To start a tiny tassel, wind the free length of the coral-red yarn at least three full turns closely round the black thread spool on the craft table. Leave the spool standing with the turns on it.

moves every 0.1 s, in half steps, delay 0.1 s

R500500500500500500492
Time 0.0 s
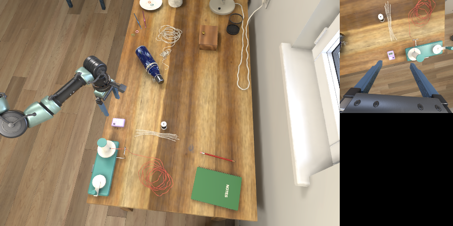C564 R438738376502600494460495409080e382675328

R510492485504514493500
R526478460510534481490
R536468442514546474500
R540466440514548474492
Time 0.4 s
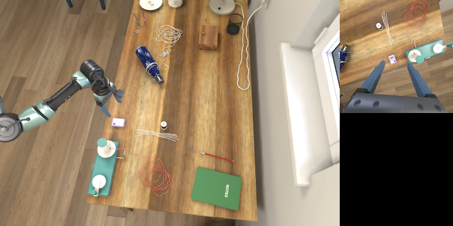C564 R443734368514599499441507419065e374677324

R539466441514550474500
R540466440514550474493
R541466438515550472500
R539466437513548471492
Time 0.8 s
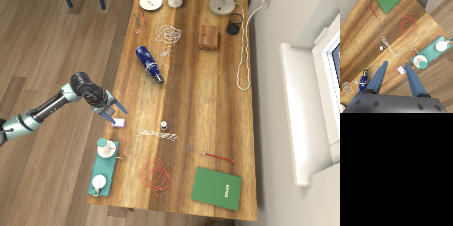C564 R451728356531595501421526444050e366679322

R539464437513548473500
R538464439514550474492
R537466436514550474500
R538464434513550473493
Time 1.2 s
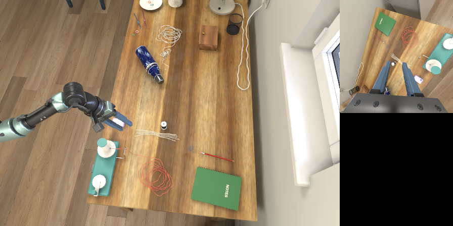C564 R460719341551586494415550485034e358685324

R537464436513550471500
R535466435515548472495
R531468439513544475500
R526474453509536480500
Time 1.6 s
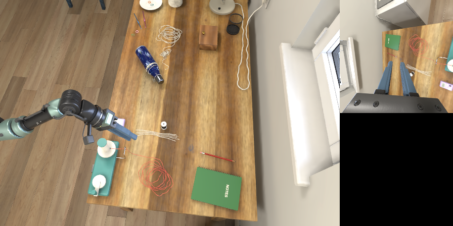C564 R468711327564575482428566521022e357688328

R518482467506526485500
R510488481505514491500
R505494491502506496500
R502498496
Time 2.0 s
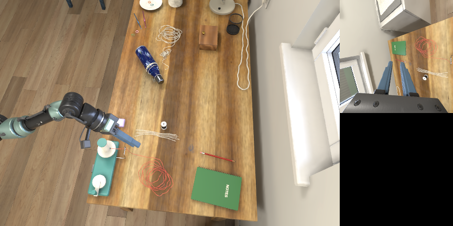C564 R471708322566571476437570533022e358689329

R501498498500502500500
hold
hold
hold
R500504500
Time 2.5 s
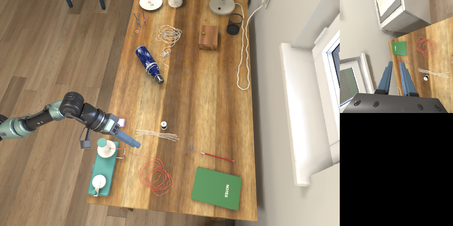C564 R471708321566571476437570533022e358688329

R500510500e498508499
R500518500e498518499
R500524500e500526500
R500532500e500534500
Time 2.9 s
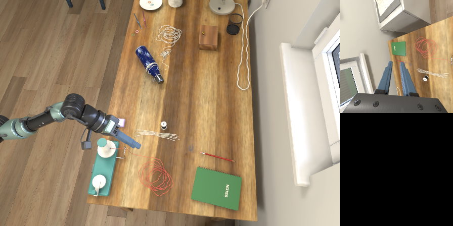C564 R471712321566571476437570533022e358692329

R500540500e500540500
R500546500e497544501
R500552500e495546504
R500546500e496542503
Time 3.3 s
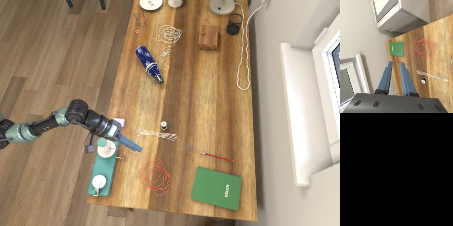C564 R471722321566571476437570533022e358701329

R500540500e500538500
R500538500e500538500
R500538500e500538500
R500536500e501538498
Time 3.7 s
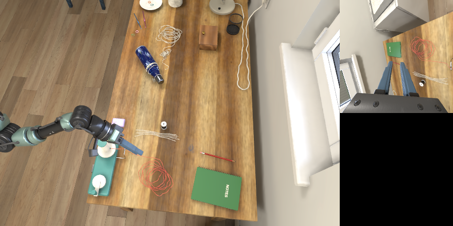C564 R471731321566571476437570533022e358710330

R500538500e500540500
R500542500e499540502
R500540500e498540499
R500538500e499540497
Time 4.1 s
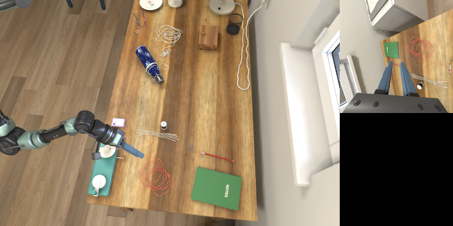C564 R471740321566571476437570533022e358719330

R500540500e500542500
R500540500e500542500
R500542500e500542500
R500540500e500540500
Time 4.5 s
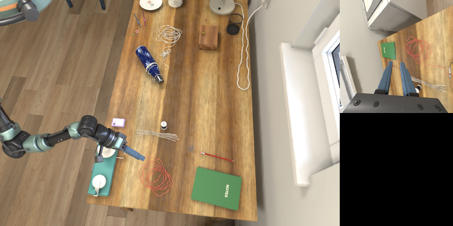C564 R471749321566571476437570533022e358728330

R500542500e500540500
R500540500e500540500
R500540500e500540500
R499540502e500540500
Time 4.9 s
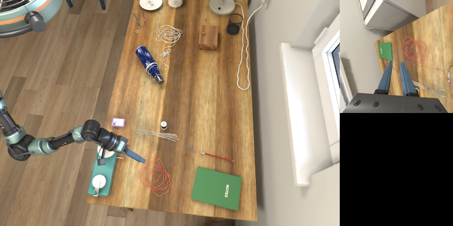C564 R471758321566571476437570533022e358737330

R499540502e500540500
R500538500e500540500
R500540500e500540500
R500540500e500540500
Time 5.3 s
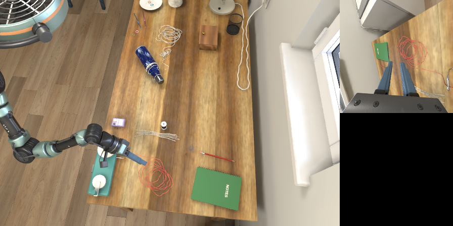C564 R471767321566571476437570533022e358746330

R500538500e501540498
R500542500e500542500
R500542500e500542500
R500536500e501540498
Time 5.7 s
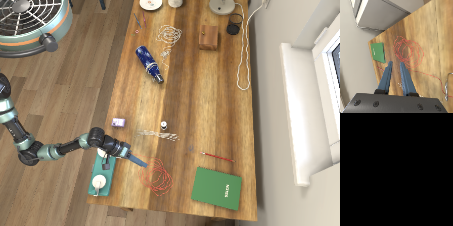C564 R471775321566571476437570533022e358753330

R500528500e503536495
R500520500e502526496
R501512498e501514498
hold
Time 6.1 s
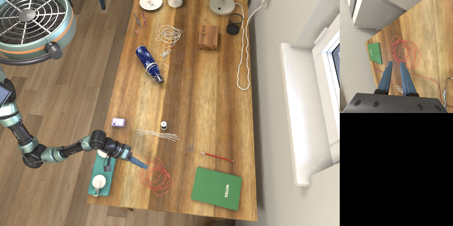C564 R471781321566571476437570533022e358761329

R500502500
hold
hold
R508514498515506510500
R516526495532514520500
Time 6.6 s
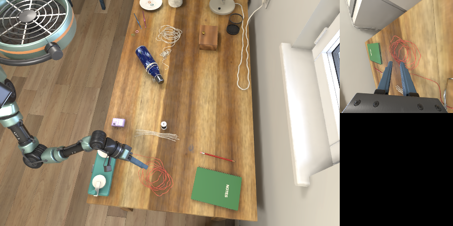C564 R471781321565572476436569535022e358761329

R518528496538516523500
R517528498537516524500
R517526498539518525500
R517526498539518524500
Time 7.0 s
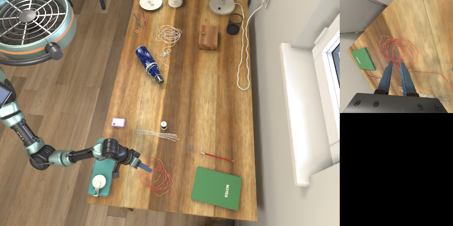C564 R475788320546589494432539562022e373751325

R517524498538516523500
R517522498535516524500
R514520499531514519500
R512516499524510515500
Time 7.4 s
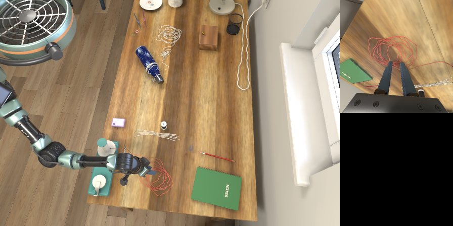C564 R479793320531594515436509576022e386741325

R507510499515506510500
R504504497509504505500
R501502498
hold
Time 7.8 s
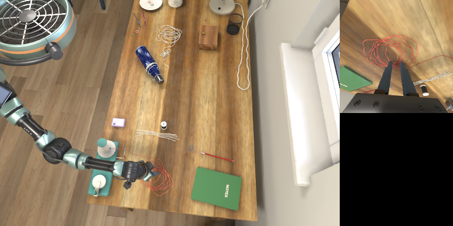C564 R480794320527594522438499579022e391736327

R500502500
hold
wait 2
R499506497492500493491
R499512493483498489500
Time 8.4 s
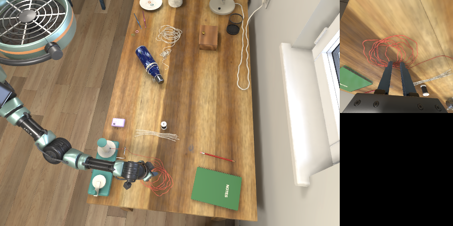C564 R480794320528594521438501579022e389738326

R498514492481498485500
R499512493481498485500
R500512496481498485500
R500512496483498486500
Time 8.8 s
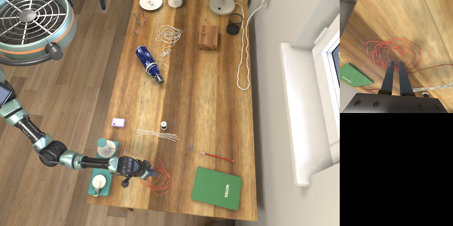C564 R480797319536593509438517577013e383745326

R499512497490498490500
R499512497
R500510500
R500506500
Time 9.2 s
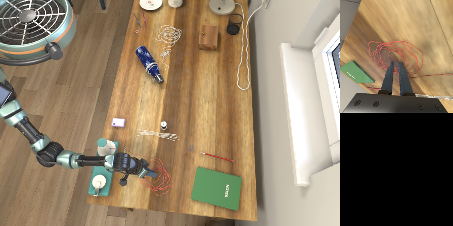C564 R480799318543590502439528574013e378750327

hold
hold
R499502502
R497500505
R493500510503500504500
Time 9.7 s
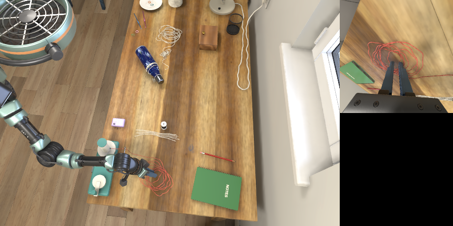C564 R480800318543590502439527574013e378750327

R493502510506500506500
R496504503514500512500
R500506500522500519500
R501508498525500521500
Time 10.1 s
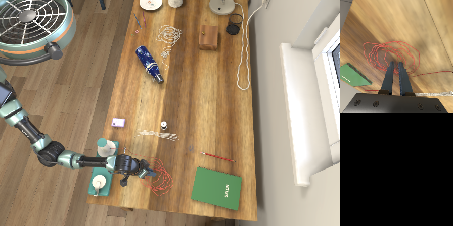C564 R479800319535593512437514576013e383745327

R501506498524500520500
R501506498514500512500
hold
hold
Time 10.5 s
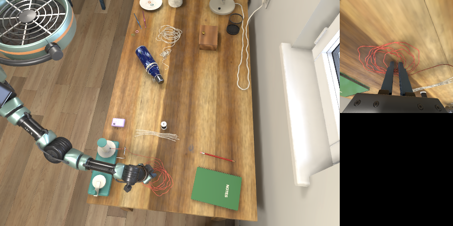C564 R479801319526594523436499577013e391737328

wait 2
R500506500498502499497
hold
R500506500500500500500
R501506498500500500497
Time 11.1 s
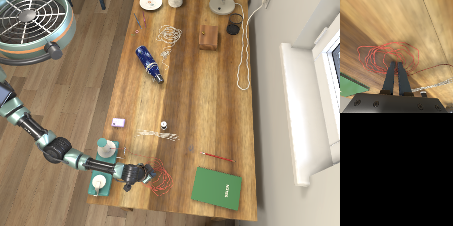C564 R479801319527594522437500577009e390738328

hold
R500506500500500500497
hold
hold
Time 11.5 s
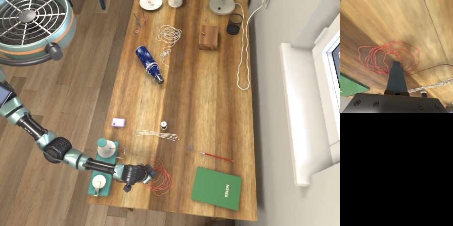C564 R479801319527594523436500577000e390738328

hold
hold
hold
hold
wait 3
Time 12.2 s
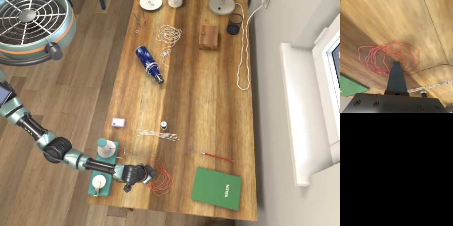C564 R479801319527594523436500577000e390738328

hold
R500472500495496497500
R501442498491492491500
R503434495486486483500e469508474
R502442496483482482500
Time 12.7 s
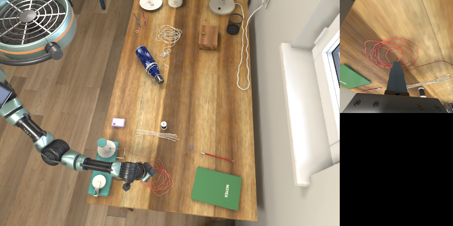C564 R479791319532593518432509573000e386739324

R502446496481482481500
R502446496482482479500
R502444496482480479500
R504446497482480479500
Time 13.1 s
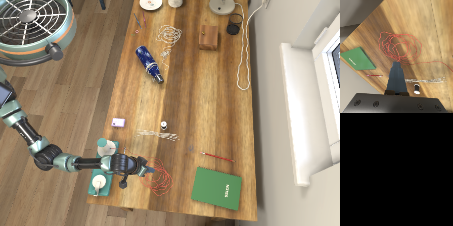C564 R480779318544589511425530560000e379742321

R505446496481482481500
R504446497481482481500
R504444497482480479500
R504444497482480479500
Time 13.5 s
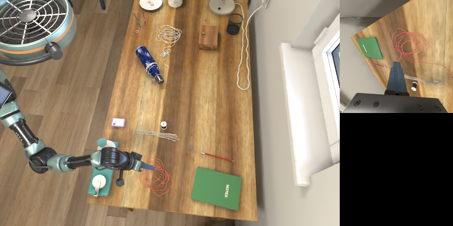C564 R480766317557582505424549543000e375743318

R502444496482480479500
R502448496483482482500
R503454499486484483500
R503464499487488486500
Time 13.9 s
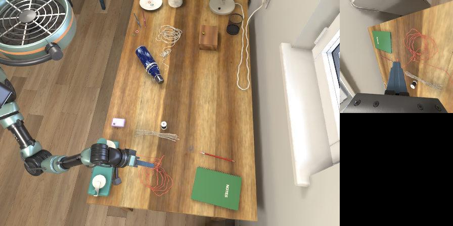C564 R481755317567574504428564525000e371743316

R503478499491492491500
R500488500496496495500
hold
hold
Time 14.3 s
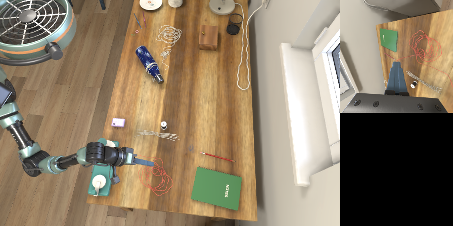C564 R481751317570571503430569519000e370743316

hold
hold
hold
hold
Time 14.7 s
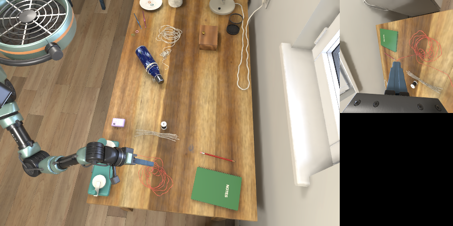C564 R481752317570571503430569519000e370743316

hold
hold
hold
R500498500
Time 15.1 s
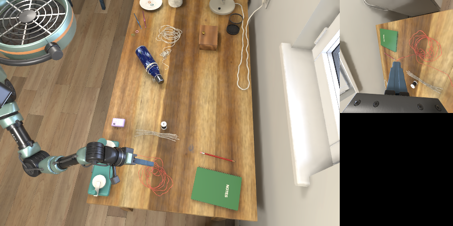C564 R481752317570571503430569519000e370743316

R500492500e497490496
R500484500e497480496
R500478500e498476499
R500470500e500470500
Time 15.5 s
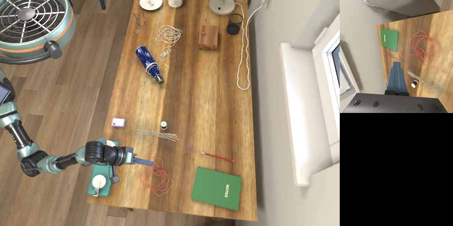C564 R481748317570571503430569519000e370740315

R500462500e500462500
R500456500e501456498
R500450500e502454496
R500452500e501456498
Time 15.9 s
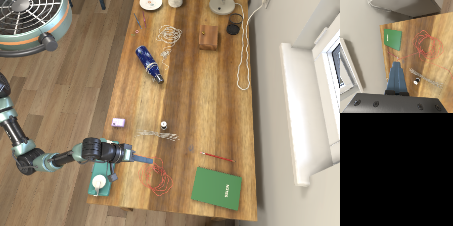C564 R481740317570571503430569519000e370733315

R502456501e500458500
R500460500e500460500
R500462500e499462502
R500458500e500460500
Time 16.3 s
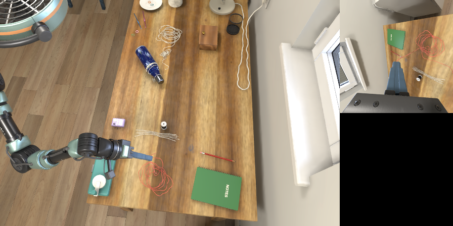C564 R481730317570571503430569519000e371723315

R500460500e500460500
R500462500e498462499
R500464500e497464501
R500460500e500460500
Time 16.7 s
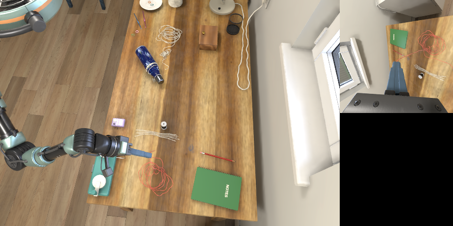C564 R481721317570571503430569519000e371714315

R500460500e500460500
R500462500e500462500
R500464500e500464500
R500462500e500464500
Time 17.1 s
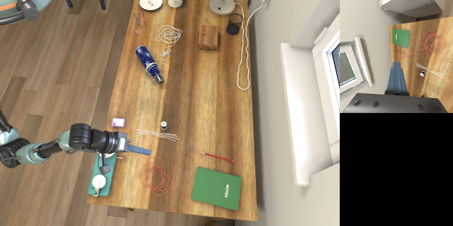C564 R481712317570571503430569519000e371704315

R500464500e499464502
R500462500e497462501
R500460500e498460499
R500460500e500460500
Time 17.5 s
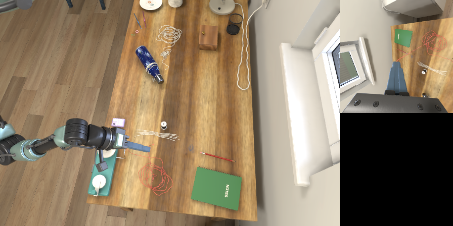C564 R481703317570571503430569519000e371695315

R500460500e500460500
R500460500e500460500
R500462500e500460500
R500460500e500460500
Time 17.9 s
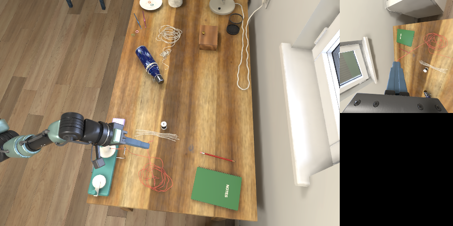C564 R481694317570571503430569519000e371686315

R500462500e500462500
R500462500e500462500
R500460500e500462500
R500462500e500462500
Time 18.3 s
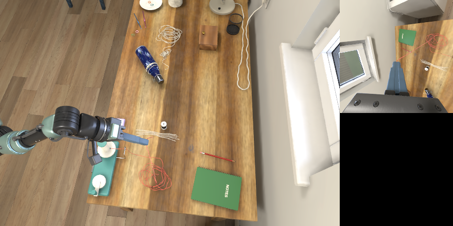C564 R481687317570571503430569519000e371680315

R500464500e499462502
R500466500e496462503
R500472500e496466503
R500480500e497476501
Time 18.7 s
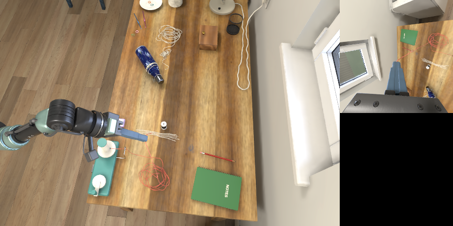C564 R481678317570571503430569519000e370669315

R500488500e500486500
hold
hold
R500498500
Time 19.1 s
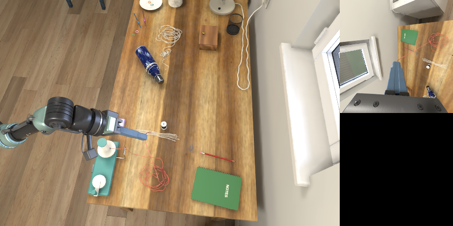C564 R481677317570571503430569519000e370668315

hold
hold
hold
R500472500489490499500
R501446498479480498500
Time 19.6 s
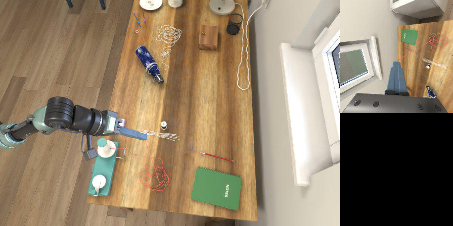C564 R481676317570571503430569518000e370666315

R499438497475476496500
R498438499474476497500
R498438499474478497500
R500438500476476498500
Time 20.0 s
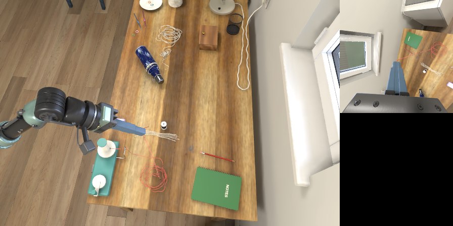C564 R481662316572570502431572492000e372658310

R499438497476476498500
R499438497475478496500
R498440499475478496500
R498438499474476497500
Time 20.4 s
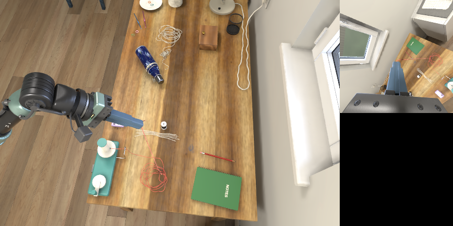C564 R481649316573568502436569466000e374648307

R501438498474476497500
R501440498477476497500
R500440500477478497500
R498438499474478497500
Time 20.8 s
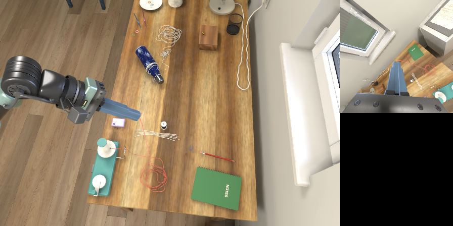C564 R480637316574567502444563445000e375641305

R498438499474476497500
R498440499476476498500
R499440497475478496500
R501438498475478496500
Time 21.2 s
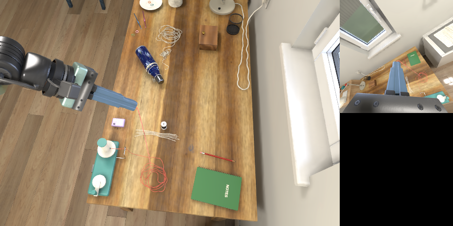C564 R480622316575566502459549423000e377629305

R500438500474478497500
R498440499476478498500
R498450499479480498500
R500460500483484498500
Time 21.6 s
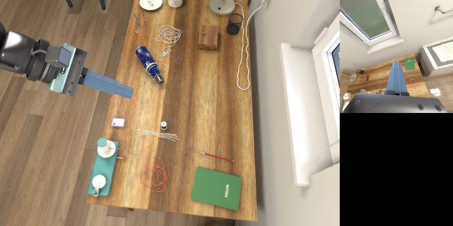C564 R480610315576565503472536411000e378621306

R500476500490492497500e496478500
R500488500496496498500e498486499
R501494498498498499500
hold
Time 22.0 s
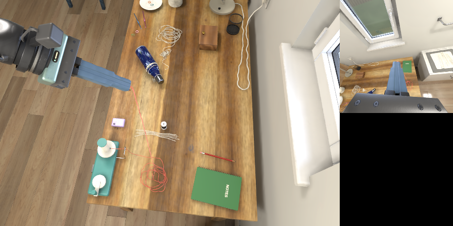C564 R480604315577564504480529406000e378616306

hold
hold
hold
hold
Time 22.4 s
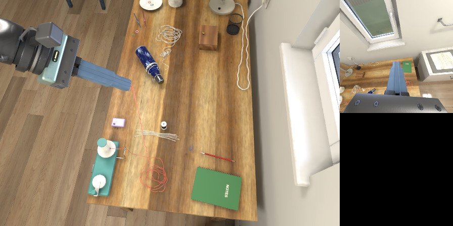C564 R480604315577564504481528406000e378616306

hold
hold
hold
hold
